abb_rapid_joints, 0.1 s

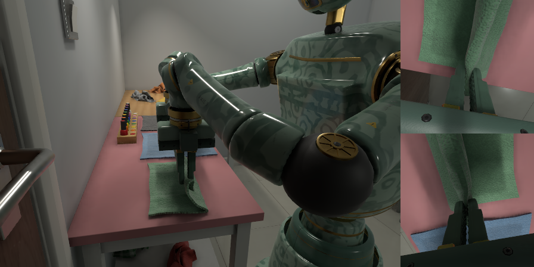R joints 86 26 -66 105 130 -139 38, 498 -96 875, 0 1 -100, 100 -3 0, 5. L joints 87 25 -68 102 129 -137 33, 507 95 875, 0 0 -100, -100 2 0, 8. Torso joints 205. Base. Camera 589 557 1132, -22 -92 -32, -97 23 2
T_ROB_R: MoveAbsJ [85.7,25.7,-66.1,104.6,130.0,-138.7,37.9], vmax, fine, tool0;
T_ROB_R: g_MoveTo 5.0;
T_ROB_L: MoveAbsJ [87.0,24.9,-67.5,102.0,129.0,-137.4,32.9], vmax, fine, tool0;
T_ROB_L: g_MoveTo 8.4;
Set_torso [204.9];
Set_base [0.0,0.0,0.0];

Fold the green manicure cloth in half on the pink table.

T_ROB_R: MoveAbsJ [82.2,23.9,-63.4,100.6,126.3,-140.5,34.7], vmax, fine, tool0;
T_ROB_R: g_MoveTo 4.4;
T_ROB_L: MoveAbsJ [83.4,22.9,-64.6,97.8,125.1,-139.2,29.6], vmax, fine, tool0;
T_ROB_L: g_MoveTo 5.5;
Set_base [0.1,0.0,0.0];
